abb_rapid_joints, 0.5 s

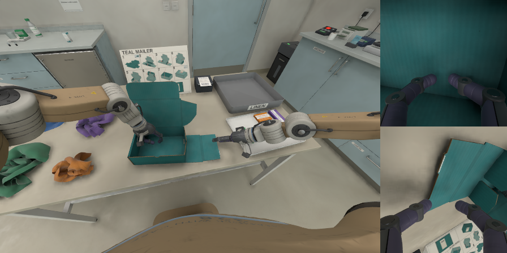R joints 76 62 -111 114 -15 -9 32, 407 -207 45, 41 58 -70, -21 81 55, 34, tips 0 -26 146, 0 25 147. L joints 91 8 -116 67 -53 13 60, 469 98 20, 4 -22 -98, 8 97 -21, 16, tips 0 15 144, 0 -18 146. Torso joints 495. Base. Head -10 50. Camera 96 -15 560, 63 -11 -77, -17 -99 0
T_ROB_R: MoveAbsJ [76.4,62.1,-110.7,114.3,-15.1,-9.3,31.6], vmax, fine, tool0;
T_ROB_R: g_MoveTo 33.8;
T_ROB_R: Set_thumb [0.0,-25.6,146.0];
T_ROB_R: Set_index [0.0,24.8,146.8];
T_ROB_L: MoveAbsJ [90.9,8.1,-115.9,67.2,-53.1,13.1,59.5], vmax, fine, tool0;
T_ROB_L: g_MoveTo 15.9;
T_ROB_L: Set_thumb [0.0,14.7,144.0];
T_ROB_L: Set_index [0.0,-17.9,146.3];
Set_torso [494.9];
Set_base [0.0,0.0,0.0];
Set_head [-9.9,50.1];

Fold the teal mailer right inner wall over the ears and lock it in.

T_ROB_R: MoveAbsJ [72.6,60.7,-110.8,117.9,-11.8,-16.8,31.9], vmax, fine, tool0;
T_ROB_R: g_MoveTo 33.6;
T_ROB_R: Set_thumb [0.0,-25.7,146.0];
T_ROB_R: Set_index [0.0,24.9,146.8];
T_ROB_L: MoveAbsJ [89.3,7.9,-116.3,66.2,-51.8,12.9,58.9], vmax, fine, tool0;
T_ROB_L: g_MoveTo 31.5;
T_ROB_L: Set_thumb [0.0,30.3,150.3];
T_ROB_L: Set_index [0.0,-18.3,146.4];
Set_base [-0.2,0.0,0.0];
